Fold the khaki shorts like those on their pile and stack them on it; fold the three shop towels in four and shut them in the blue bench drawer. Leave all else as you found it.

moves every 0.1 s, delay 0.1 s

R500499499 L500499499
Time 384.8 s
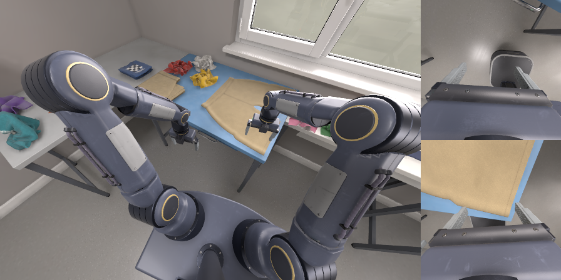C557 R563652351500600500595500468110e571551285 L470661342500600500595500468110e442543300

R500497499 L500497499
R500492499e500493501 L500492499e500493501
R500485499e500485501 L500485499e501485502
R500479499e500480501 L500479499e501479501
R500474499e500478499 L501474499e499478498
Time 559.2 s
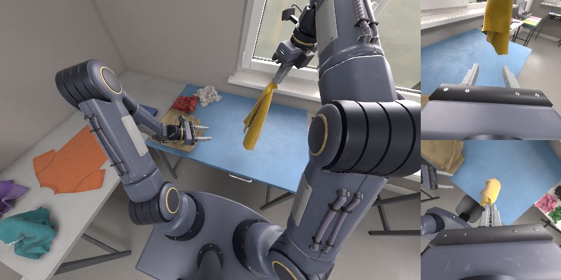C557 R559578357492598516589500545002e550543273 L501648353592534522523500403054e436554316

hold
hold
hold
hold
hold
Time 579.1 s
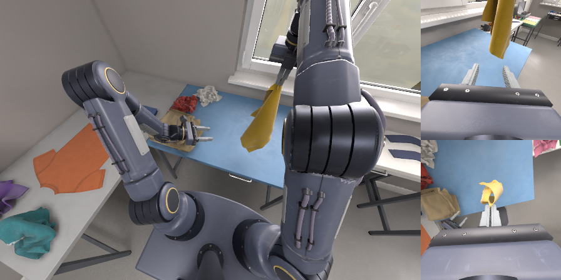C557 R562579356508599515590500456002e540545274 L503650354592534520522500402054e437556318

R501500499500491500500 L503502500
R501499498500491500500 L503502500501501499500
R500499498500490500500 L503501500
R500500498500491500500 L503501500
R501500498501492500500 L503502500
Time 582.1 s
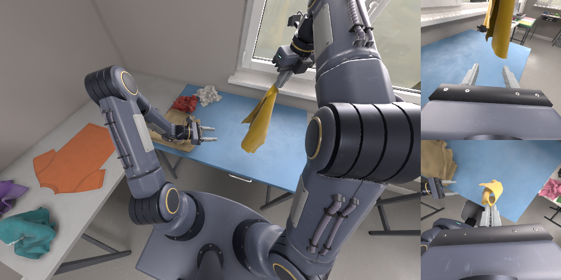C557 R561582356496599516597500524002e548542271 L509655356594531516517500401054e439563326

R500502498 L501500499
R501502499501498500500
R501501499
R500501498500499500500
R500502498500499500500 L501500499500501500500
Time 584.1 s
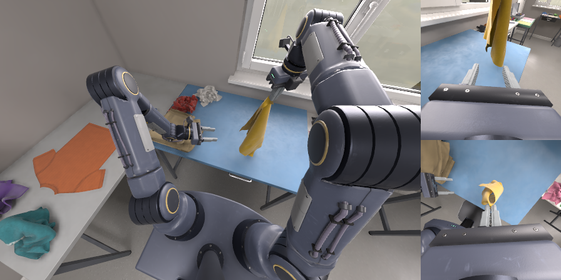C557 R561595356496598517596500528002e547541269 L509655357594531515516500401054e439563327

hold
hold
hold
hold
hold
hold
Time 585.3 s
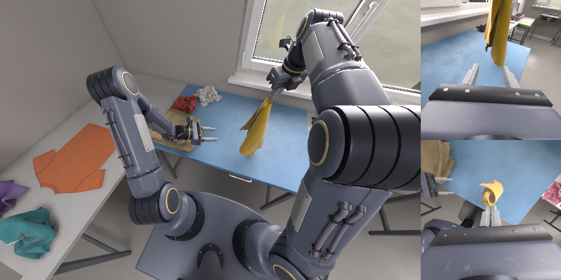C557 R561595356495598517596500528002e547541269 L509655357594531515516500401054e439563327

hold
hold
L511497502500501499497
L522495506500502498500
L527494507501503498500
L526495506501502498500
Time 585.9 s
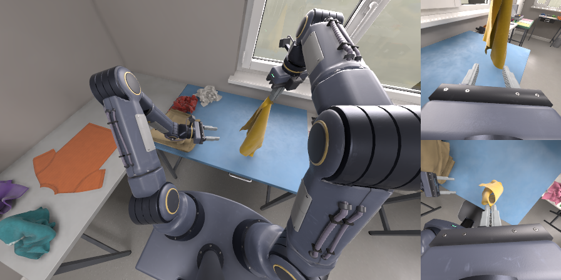C557 R561595356496598517596500528002e547541269 L515654358595529513514499401054e442564329

L525496506500502497500
L524497505500502498495
L523498505500502498500
L522498504
L521498503501501499500
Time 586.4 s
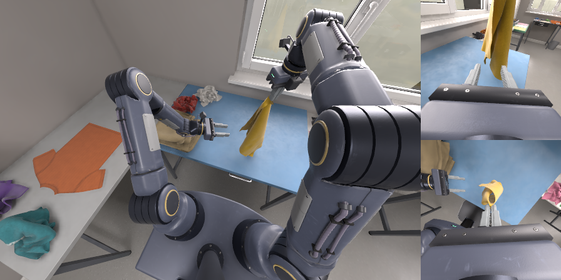C557 R561595356495598517596500528002e547541269 L528653362596525509510499400046e447568333

L521498502
L520500502
L519501502500500500497
L519501502
L517502501
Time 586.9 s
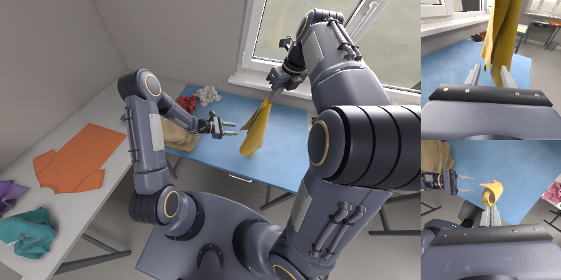C557 R561595356495598517596500528002e547541269 L537653364597524509509500400046e452570335

L517504500
L517505500
L515505500
L514505499
L508502499
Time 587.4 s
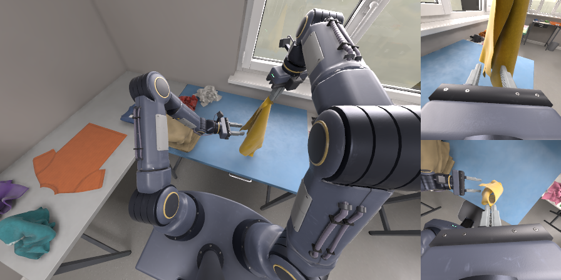C557 R561595356495598517596500528002e547541269 L547656364597524509509500400043e458574338

L503500499
hold
hold
L500500499500499500490
hold
L500499499500500500500
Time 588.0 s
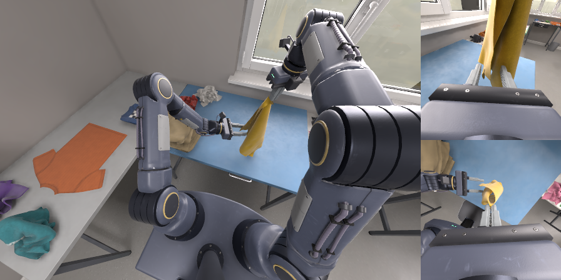C557 R561595356495598517596500528002e547541269 L549656364597524509509500400043e458574339

hold
hold
hold
L500499499500500500489
hold
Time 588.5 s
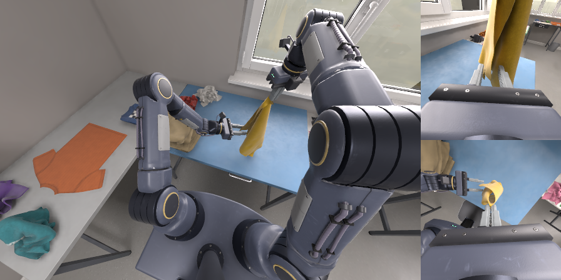C557 R561595356495598517596500528002e547541269 L549656365597524509509500400033e458574339

hold
hold
L500499499500500500490
hold
hold
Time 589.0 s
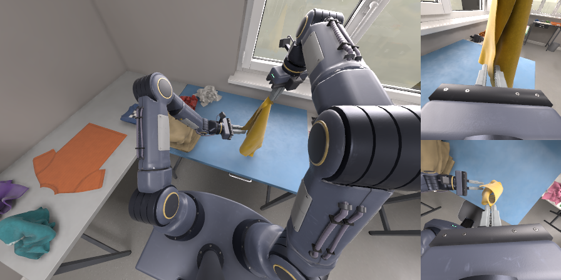C557 R561595356495598517596500528002e547541269 L549656365597524509509499400012e458574339

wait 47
L500499499501500500496
hold
L500499499500500500496
hold
L500499499500500500497
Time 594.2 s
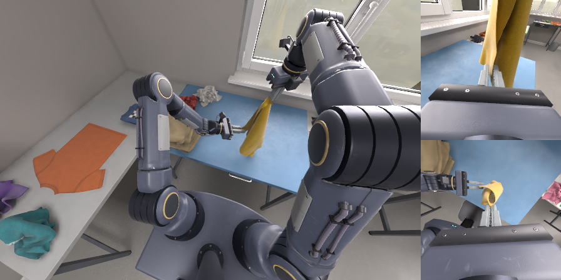C557 R561595356495598517596500528002e547541269 L549656365597524509509500400007e458574339

hold
hold
L500500498500500500505
L500500498500500500495
L500499499
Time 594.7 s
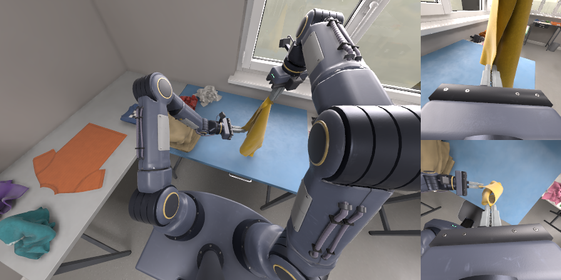C557 R561595356495598517596500528002e547541269 L549656364597524509509500400002e458574339

hold
hold
hold
hold
hold
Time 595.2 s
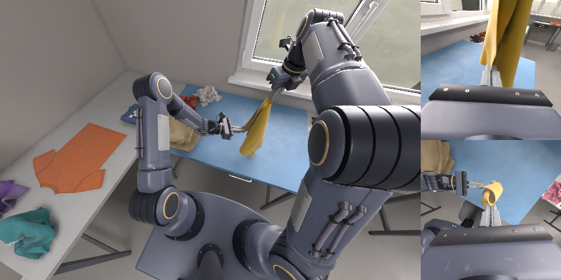C557 R561595356495598517596500528002e547541269 L548656365597524509509500400002e458574339

hold
hold
hold
hold
L500498499
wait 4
R505501496498495500500 L495494499500501505500
R509503493497491499500 L490488499499503510500
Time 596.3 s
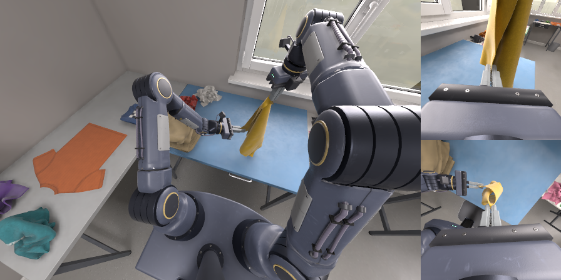C557 R561595355495599516596500529002e548542269 L548656364597525509509499400002e458572337

R511503492496490499500 L488484498499503513500
R510503492496491499500 L489484498499503513500
R510504492497491498500 L489485498500503512500
R510504491497490498500 L489485498500504512500
R510504491497490498500e501501504 L489485497500504512500
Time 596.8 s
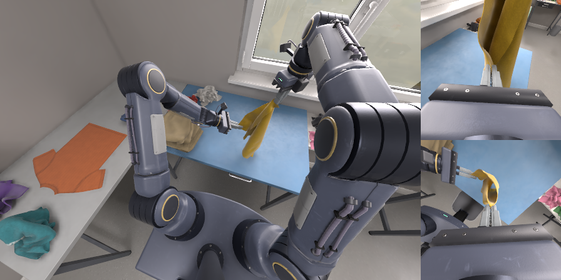C557 R567598352496600509589500545002e551542270 L542648364589546503504500400002e458558325

R510505491496490498500 L489484498500504512500
R509505491497490498500 L490484497500504512500
R510505491497490498500 L491484496500504512500
R510504491497491498500 L492484495500504512500
R509504491497491497500 L492484495500504512500
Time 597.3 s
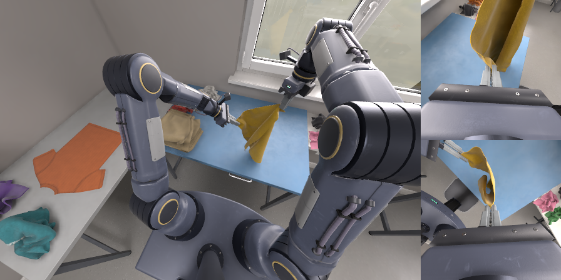C557 R572601348498600502579500561002e553542271 L536640363576564497496500400002e462548314

R508505491497490497500 L492484495501504512500
R508505490498490498500 L493484495501504512500
R508505490498490498500 L493483495501504512500
R508505490498490497500 L493483493501505512500e510492485
R507505490498490497500 L492483493502505512500e510493486
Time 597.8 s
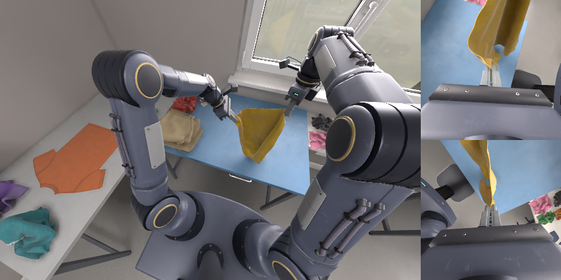C557 R577604343503600497567500575002e554541269 L532631361560580493489500401002e465543305

R507505490498490497500 L493484494502505511500
R508505490498490497500 L493484493502505511500
R507506490498490497500 L493483492502505512500
R507506489498490497500 L494482492502505512500
R507506488498490497500 L494482492502505511500
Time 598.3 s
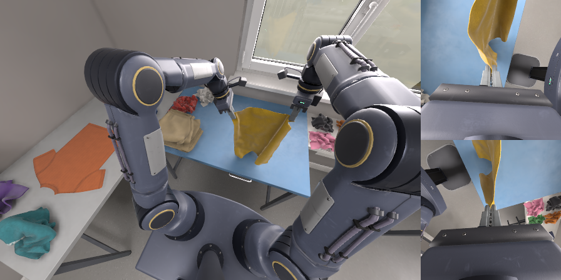C557 R581607338509599494552500586002e555540266 L528623358541591492480500402002e468540298

R507506489499490497500 L494483491503506511500
R506507489499490497500 L494483491503506511500
R505506489499490497500 L495483491503506511500
R505506489499491497500 L495483491503505510500
R504504492499494498500 L497489493502503507500
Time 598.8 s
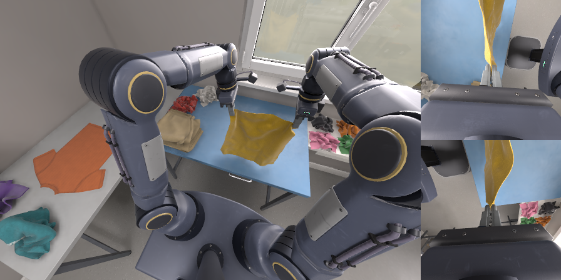C557 R584611333516599494535500594002e557538261 L525614354521598494470500405002e470538293

hold
hold
hold
R499499499
hold
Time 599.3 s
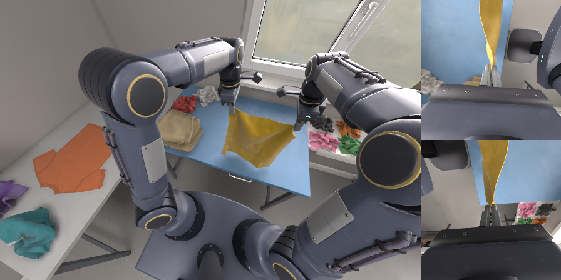C557 R585612332517598494532500595002e558538261 L525612353516598495469500405002e470538293

R499499499 L499499498500501500500
R498499499
Re496501501
hold
hold
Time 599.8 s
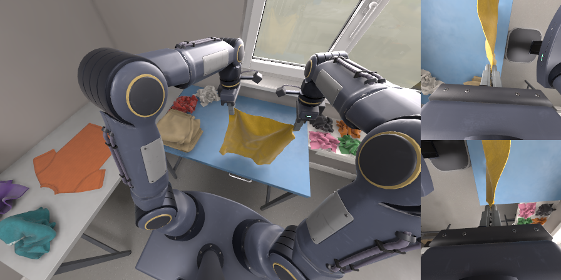C557 R585612332517598494532500595002e557538261 L524612353516598494468500405002e470538293

hold
L500500499
hold
hold
hold
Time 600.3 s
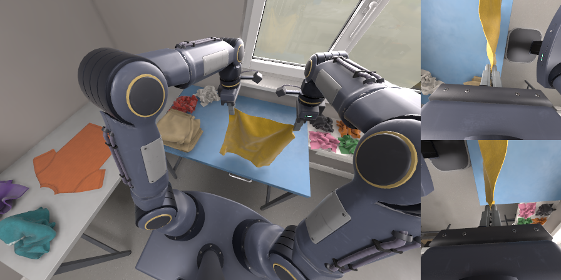C557 R585612332517598494532500595002e557538261 L525612353516598494468500405002e470538293

hold
hold
hold
hold
hold
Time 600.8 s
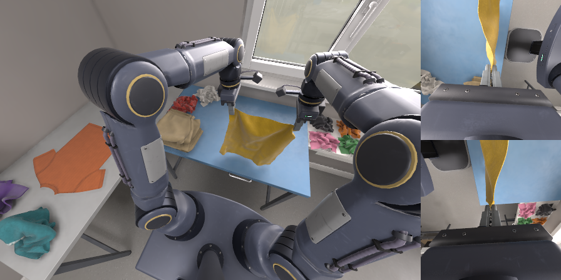C557 R585612332517598494532500595002e557538261 L525612353516598494468500405002e470538293

hold
hold
hold
hold
hold
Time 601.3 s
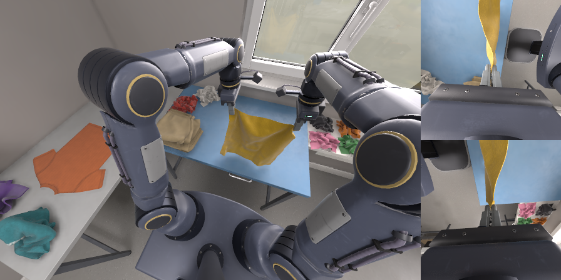C557 R585612332517598494532500595002e557538261 L525612353516598494468500405002e470538293

hold
hold
hold
hold
hold
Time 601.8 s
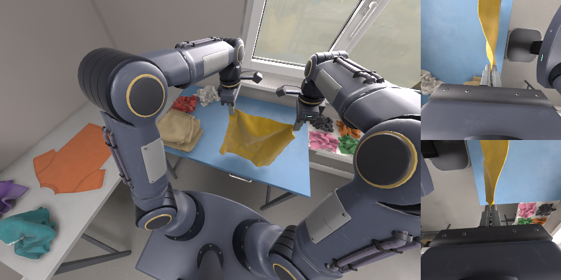C557 R585612332517598494532500595002e557538261 L525612353516598494468500405002e470538293

hold
hold
hold
hold
hold
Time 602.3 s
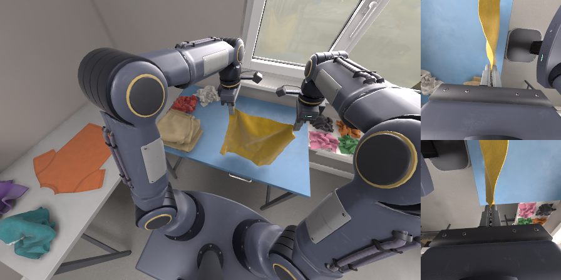C557 R585612332517598494532500595002e557538261 L525612353516598494468500405002e470538293

hold
R495499484 L494500485
R491500470 L489500471
R489500464 L486499464
R490501466 L487501466
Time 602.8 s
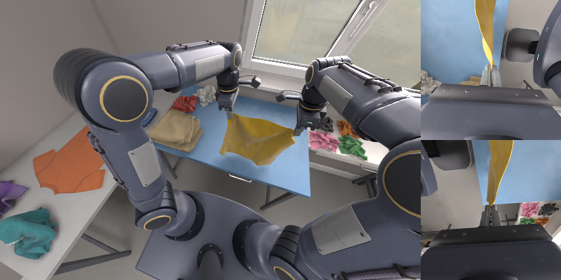C557 R582612322517598495532500595002e560535250 L521612343517598495468500405002e462536287

R491502469 L489503470
R491503470 L489503471
R492503473e515500475 L490503473
R492504475e516501478 L491504476
R493505478e517502481 L491504479
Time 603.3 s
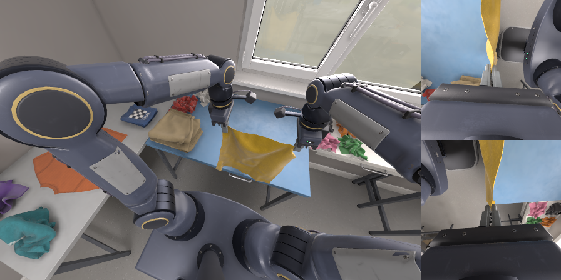C557 R577614308517598494532500595002e569534236 L516614329516599495468500405002e450535281

R494505481e517503485 L493504482
R495505485e514503489 L495505486
R497506489e509502493 L496507489
R498510493 L497510492
R498515495 L498515495
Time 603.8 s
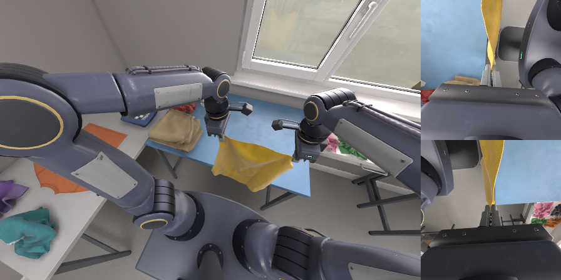C557 R575617301517598494532500595002e575536231 L513617322516599495468500405002e445536279

R498523495 L498523496
R498529496 L499529496
R499535496 L499535496e516498503
R499538497 L498539496e521498505
R499540497 L499540497
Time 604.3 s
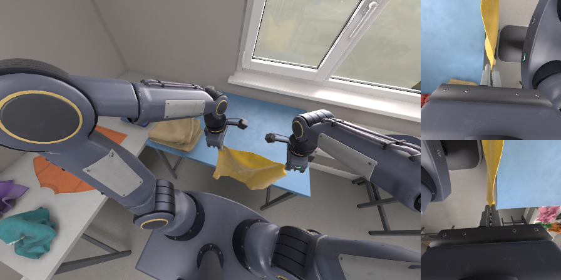C557 R575635299517598494532501595002e568534237 L512635320516599494468500405002e452535281

R499541497 L499541497
R499539497e477502531 L499539497
R499536498501500501500e480504532 L499536498
R499531498 L499531498
R499527499 L499527499
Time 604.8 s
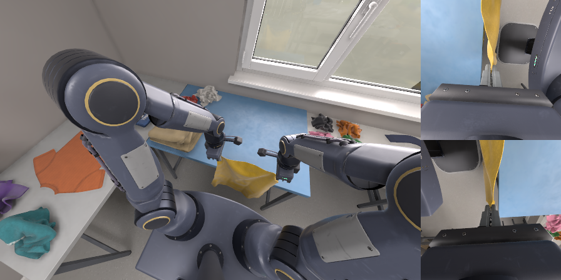C557 R574655298516598494532500595002e557536254 L512655320516599494468500405002e466537289

R500522501500500500500 L500522501
R501518504 L502518505499500500500
R503516510499500501500 L503516510
R505514514498500501500 L504514514499500500500
R506513518498500501500 L506513517498501501500
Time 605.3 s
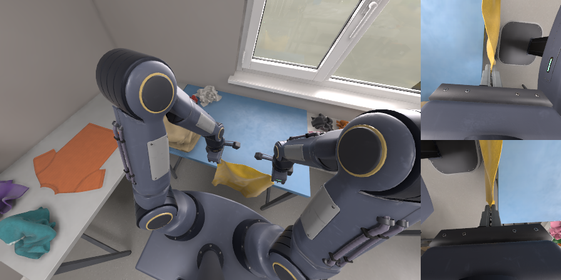C557 R575665302516598493532502595002e555539265 L513665323516598493468498405002e473540297

R507512520498501501500 L507512520497501501500
R507511522497500501500 L508511522497500501500
R507510522497500501500 L507510523498500501500e514514518
R508509522498500501500 L507509522498501501500e514514517
R508508521498501501500 L507508521498501500500e511514517
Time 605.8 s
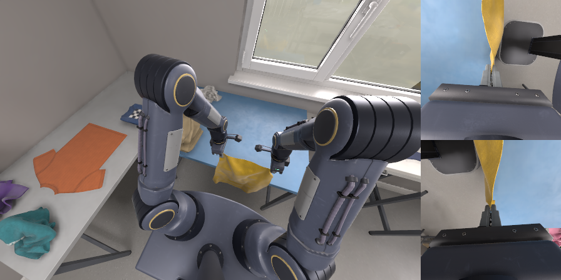C557 R580672314514598487533508594002e557548282 L517672335514598487467493406002e482548310

R507507521 L507507521498500500500
R506506520498500500500 L507506520498500501500
R506506520498500501500 L507506520498500501500
R507506521498500501500e503516518 L507506521498500500500
R508506521498501501500 L507506521498501500500
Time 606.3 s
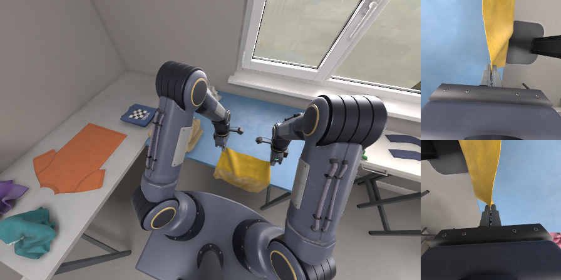C557 R583676326512598483533512594002e559555291 L521676347513598483467488406002e486556318

R507505521 L507505521498501501500
R507505522498500500500 L507505522498501501500
R507504521498500500500 L507504521498500500500
R507503522499500501500 L507503522498500500500
R507502522499500501500 L508502522
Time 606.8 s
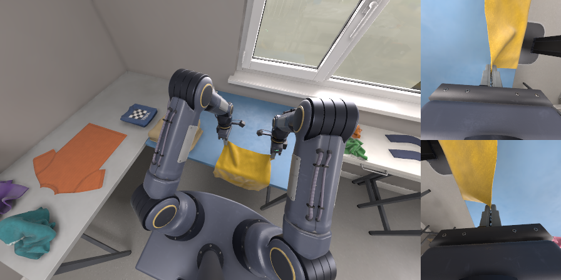C557 R588678337511597479534516593002e562564299 L525679359511597479466484407002e490565325

R508502521 L508502521
R508501521 L507501521500500500500
R507500521 L506499521
R506499520 L506498520
R506497520501500500500 L507497520501500500500e508514506
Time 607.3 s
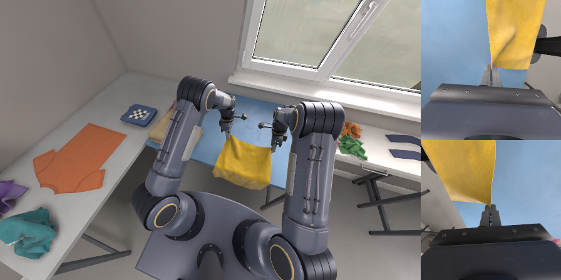C557 R591679349511597478534517593002e565572304 L529679370511597478466483408002e492572330

R507496520502500499500 L507496520502500500500
R507494520503500499500e500511506 L507495520503499499500
R506493519504499499500 L506494519504499499500
R506492519504499498500 L506492519504499498500
R507492519504499498500 L506491519505499498500
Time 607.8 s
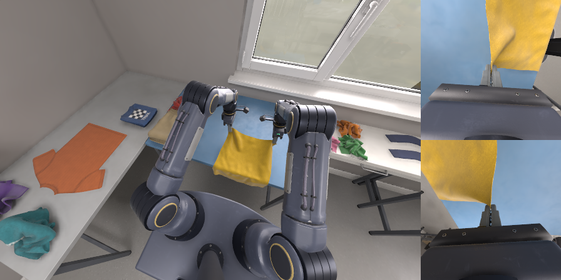C557 R595676360513598483533511594002e566576307 L533676381513598484467489406002e494577332

R507491520505499498500 L506491520505499498500
R507489520506499499500 L507490520505499498500
R506488519506499498500 L507488519506499498500
R506489517506499498500 L506488517506499498500
R503492511 L504491511504500499500
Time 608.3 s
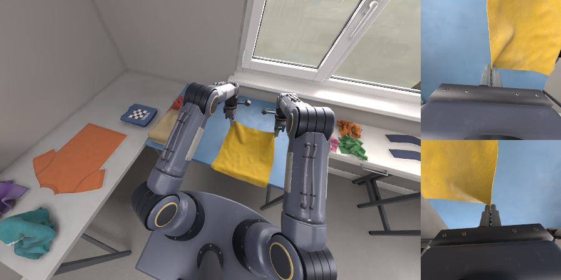C557 R599671371516598493532501595002e567578308 L537671392516598493468499405002e494579333

hold
hold
hold
R500499499
hold
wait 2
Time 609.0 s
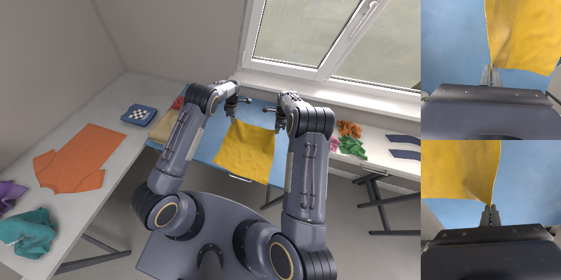C557 R599670372516598494532500595002e567578308 L537670393516598494468500405002e494579333

R503499505504499498500 L501499504504499499500
R506498512509498497500 L502499508508498497500
R507498515511498497500 L503499510509498497500
R506498515510498497500 L503499510509499497500
R506498515510498496500 L503500510510499497500
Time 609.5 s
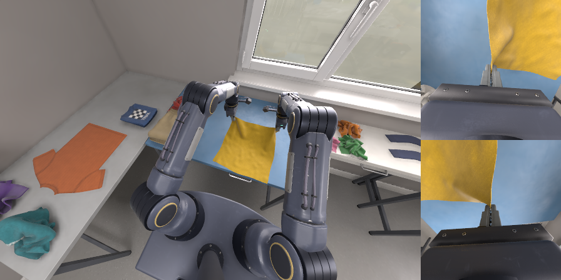C557 R602670377520598506530488595002e567577307 L538670397520598505470511405002e494577332

R507498514510498496500 L502499510510498497500
R507498514510498497500 L502498510510498497500
R507498514510498497500 L503499510509498497500
R507498515511498496500 L503499511509498497500
R507498515510498496500 L503499510509498497500
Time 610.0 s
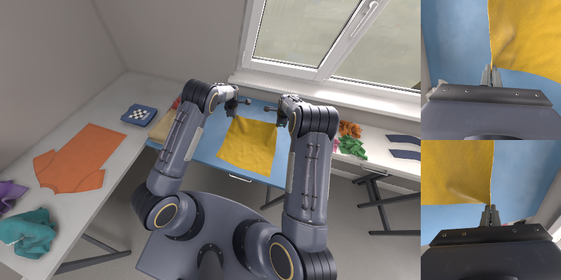C557 R606669385525594524525470592002e567576307 L540671403525594522474528408002e494574330

R507498515510498497500 L503499510510499496500
R507498513510499497500 L502499509509499497500
R504498508 L501499506506499498500
hold
R499499499501500500500
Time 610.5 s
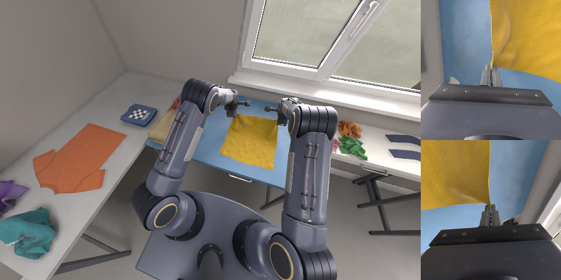C557 R609669392529588538521456587002e567576307 L541671408529589535478542412002e494573330

hold
hold
hold
hold
R496495489 L497497492501499500500
R493490479501499499500e490481490 L494495486502499499500
